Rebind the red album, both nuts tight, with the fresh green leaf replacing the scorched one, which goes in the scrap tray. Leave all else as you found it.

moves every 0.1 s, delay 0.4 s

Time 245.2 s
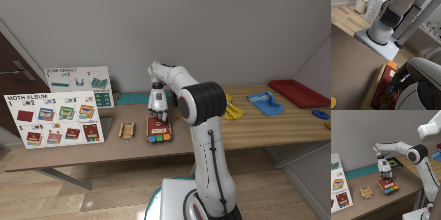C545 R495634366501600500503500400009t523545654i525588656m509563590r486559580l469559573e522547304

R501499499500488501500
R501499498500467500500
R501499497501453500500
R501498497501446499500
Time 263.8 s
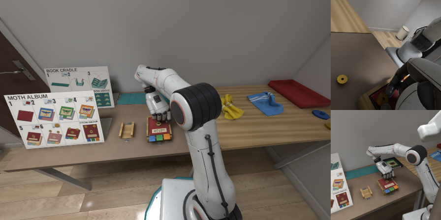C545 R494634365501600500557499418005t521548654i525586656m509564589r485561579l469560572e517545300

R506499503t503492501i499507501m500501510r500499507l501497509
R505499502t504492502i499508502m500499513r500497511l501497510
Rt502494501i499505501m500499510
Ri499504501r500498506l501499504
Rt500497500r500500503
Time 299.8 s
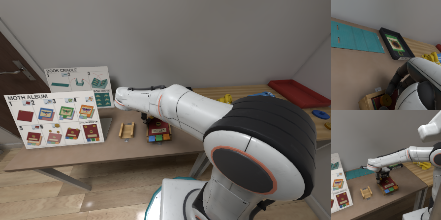C545 R479634364501600498551501586014t524541654i525591656m509562592r486559582l469558574e532531265

R502497501502486501500t500503499i500495498m500501498r500500498l500501499
R502498500501504501500t501508497i501491496m500499495r500500496l501500496
R501499499500522501500t501509497i502490496m500500495r500500496l501501496
R500499499501532501500t501509497m500500495r500500496l501501496
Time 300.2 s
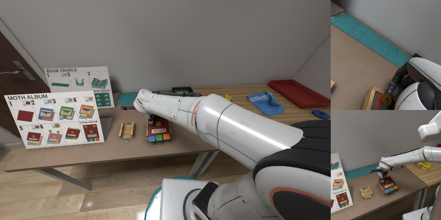C545 R479634365501600499498501600010t524544654i525590656m509561605r486557593l470555584e540531255

R500499499501538500500m500500495r500500496l501501496
R499499499500544500500t502509497i501492497m500500496r500501496
R499500499499549500500t502509497i501491497m500500496r500501496l500501497
R499500499499551499500m500500496r500501496l500501497
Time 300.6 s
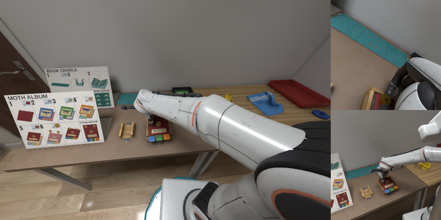C545 R479634365500600500523500597007t524546654i526587655m509562599r486557589l470556580e539531258

R499500500499553499500i501492497m500500496r500501496l500501497
R499500500499554500500t502508497i501493497m500501496l500501497
R499501500498555500500t502507498i501494498r499502498
R499501500498555500500t502506498i501495498m500502498r499502498l500501499
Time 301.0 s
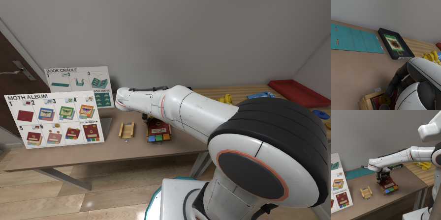C545 R479634364499600501581500559007t524546654i525587656m509562594r486558584l470557576e525533271

R499501501498550500500t501504499i500497499r500501499
R500501501498531501500t500501499i500499499m500500501r500499500
R500501500499511501500t500500499i500501500m500499501r501499501l500499501
Rt501499500r500499501
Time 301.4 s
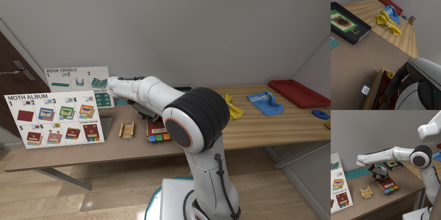C545 R478633364500600501598500481008t524545654i525587656m509563590r486560580l469559573e511542289

R501500500t501498500i500502500
Rt501497500i500502500
Rt500497500i499502500
Ri500501500
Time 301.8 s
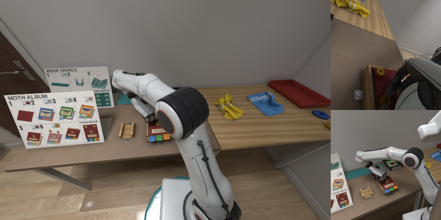C545 R477634364500600501589500454010t523544654i525588656m509563590r487559581l469558573e508546295

Ri500501500m500499506r500500504l501500502
Ri500501500m500499508r500500505
R501499499m500500509r500500505l502497504
Rt501501500m500500505r499500504l501497504
Rm500500503r500500503
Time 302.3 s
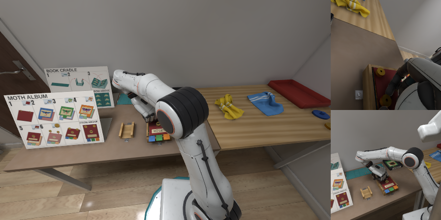C545 R477634364500600500589500455014t524541654i525590656m509563590r486558581l469558574e508546296

Rm500500502r500500503l500500502
Rr500499502l500500502
R502499499500486500500r500499502
R502499498500463500500m500500502r500499502l500500502
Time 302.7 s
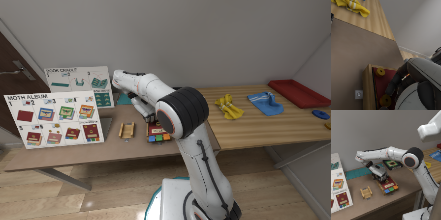C545 R477634364500600500589500455014t524541654i525591656m509562600r486558588l470555578e508546296

R502498498500449500500
R502498498501446499500l501501502
R502498499501447500500
R502498499501446500500
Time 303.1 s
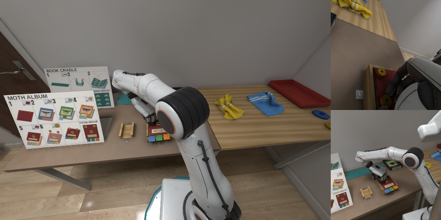C545 R478634364500600500595500470013t525542654i525591656m509562602r486557591l469555581e510543290

R502498500501448500500
R502498499501448500500m500500501r500500501l500500501
R502498499501452501500t500504500i500496500m500500502r500500502l500500502
R502497500502458501500t500505500
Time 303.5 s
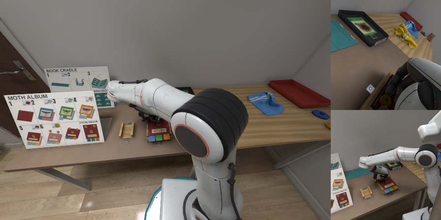C545 R479634364500600499588501548013t525542654i525592656m509561603r486557592l470556583e523534273

R502498500502462501500t500500501i500499500
R502498500501469501500t500501499i500498498m500501499r500501499l500500499
R502498501501483502500t500504498i501494497m500500496r500500496l500500496
R501498501501500502500t501509496i502491496m500500495r500500496l501500496
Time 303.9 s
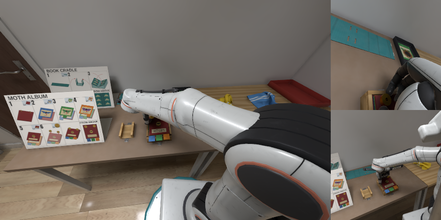C545 R479634364501600498531501595011t525544654i525590657m509561604r486557593l470556584e537531259

R501499499501518501500m500500495r500500496l501501496
R500499499501531500500t501509497i501492497m500500495r500500496l501501496
R500499499500538500500i501492497m500500496r500500496
R499499499500544500500m500500496r499501496l500501497
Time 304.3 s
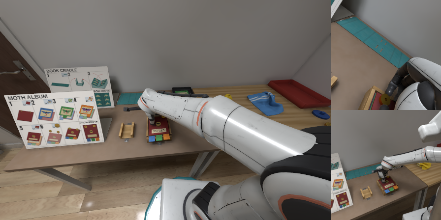C545 R479634365500600499496501600008t525546654i525588655m509562602r486557591l470556582e541531254

R499499499500548500500t501509497i501491497m500500496r499501496l500501497
R499499499499550499500i501492497m500500496r500501496l500501497
R499500499499552499500t502508497i501493497m500501496r500501496l500501497
R498501500499554499500t502506498i501495498m500501497l500501497
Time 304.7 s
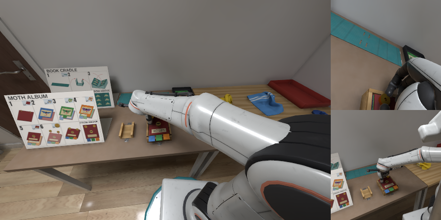C545 R479634364499600500542501591006t524547654i525587655m509562596r487557586l470557578e534531263

R499501500498555500500t502505498i501496498m500502498r499502498l500501498
R499501501498554500500t502505498m500501498
R500501501498553500500t501504499i500497499m500501499
R500501501498535500500t501502500i500499500m500499500r500499500
